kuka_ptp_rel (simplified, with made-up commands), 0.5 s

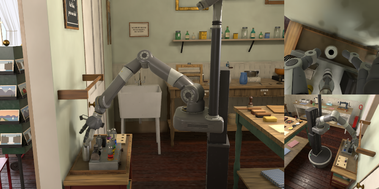R joints 22 54 41 100 120 -25 -54, 717 144 895, 38 21 -90, 48 -88 0, 59, tips 0 -42 176, 30 125 157, 0 40 178, -30 125 157. Torso joints 811. Base. Camera 14 1673 1540, 21 -96 -20, -98 -21 -1

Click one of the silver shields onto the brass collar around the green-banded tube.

PTP_REL {A1 -2.21, A2 1.72, A3 -3.32, A4 -0.47, A5 -3.92, A6 3.11, A7 2.43}
GRIP(59.2)
